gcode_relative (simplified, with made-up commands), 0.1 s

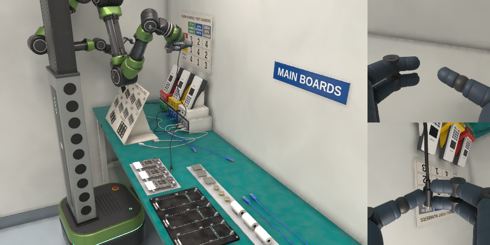R 323 -477 1301, 62 51 -60, -64 77 0, 5, tips 0 -12 129, 12 10 131, -12 10 130. L 390 230 1213, 98 3 19, 19 1 -98, 21, tips 0 19 129, 12 -19 130, -12 -18 131. Base. Camera -471 -1793 1557, 48 79 -38, 85 -52 0

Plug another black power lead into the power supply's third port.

T1 G91 G1 X14.1 Y10.7 Z-19.9 A-2.1 B2.1 C0.7 S0.0
T2 G91 G1 X0.0 Y0.0 Z0.0 A0.0 B0.0 C0.0 S21.2
